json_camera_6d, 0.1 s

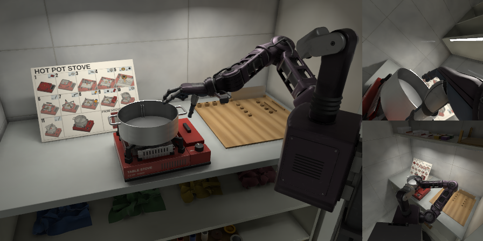R -12 -42 994, -54 73 42, -84 -48 -24, 81, tips 12 -11 103, 20 88 105, 5 90 105, -9 33 56, -18 33 50. Base. Camera 643, 1 -88 -47
{"arm": {"position": [-0.012, -0.042, 0.994], "rotation": [-0.024, 0.485, -0.874, -0.842, -0.481, -0.244], "gripper": 0.081, "thumb": [0.012, -0.011, 0.103], "index": [0.020, 0.088, 0.105], "middle": [0.005, 0.090, 0.105], "ring": [-0.009, 0.033, 0.056], "little": [-0.018, 0.033, 0.050]}, "base": [0.000, 0.000, 0.000]}

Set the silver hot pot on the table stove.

{"arm": {"position": [-0.018, -0.053, 1.000], "rotation": [-0.028, 0.485, -0.874, -0.842, -0.483, -0.240], "gripper": 0.081, "thumb": [0.012, -0.010, 0.103], "index": [0.020, 0.089, 0.105], "middle": [0.005, 0.089, 0.105], "ring": [-0.009, 0.033, 0.056], "little": [-0.018, 0.033, 0.050]}, "base": [0.000, 0.000, 0.000]}
